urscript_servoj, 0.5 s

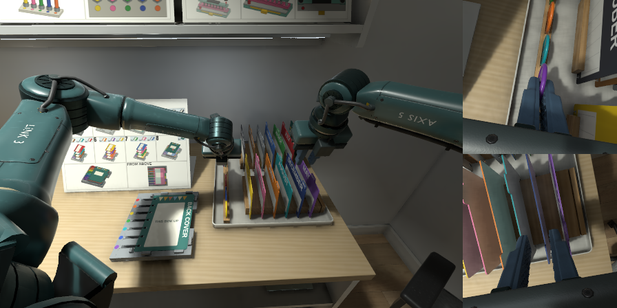R joints 102 5 -96 71 -89 73 38, 557 65 187, 30 16 -94, 50 -87 1, 23. L joints 104 50 -120 102 -124 65 91, 570 316 92, 52 27 -81, 46 -89 1, 4. Torso joints 345. Base. Head 28 35. Camera 107 41 490, 72 38 -57, 47 -88 0
servoj([1.7825, 0.0835, -1.6793, 1.2458, -1.5560, 1.2796, 0.6573]) # right
rq_move(203) # right
servoj([1.8184, 0.8813, -2.0923, 1.7763, -2.1561, 1.1363, 1.5889]) # left
rq_move(246) # left
set_torso([0.345])
set_base([0.000, 0.000, 0.0000])
set_head([0.4881, 0.6121])

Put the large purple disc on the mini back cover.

servoj([1.7802, 0.0849, -1.6809, 1.2479, -1.5581, 1.2769, 0.6585]) # right
servoj([1.9044, 1.4385, -2.1274, 2.1959, -2.1772, 0.9224, 0.9412]) # left
rq_move(255) # left
set_torso([0.346])
set_head([0.4857, 0.6133])
